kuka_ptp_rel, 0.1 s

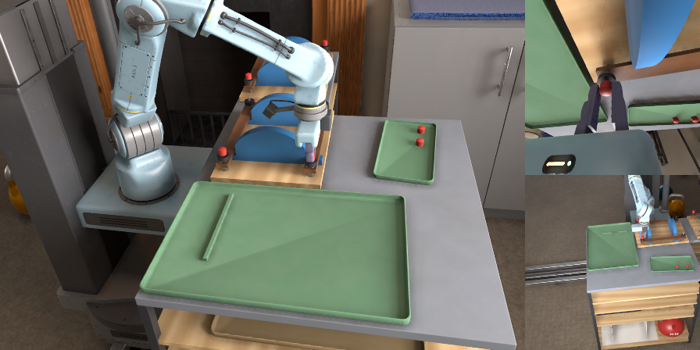R joints 44 26 47 105 -41 69 -9, 516 -81 76, 1 -1 -100, -1 100 -1, 17. Torso joints 238. Base. Camera 638 -971 654, -21 79 -58, 98 21 -6

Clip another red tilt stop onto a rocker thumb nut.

GRIP(0.0)
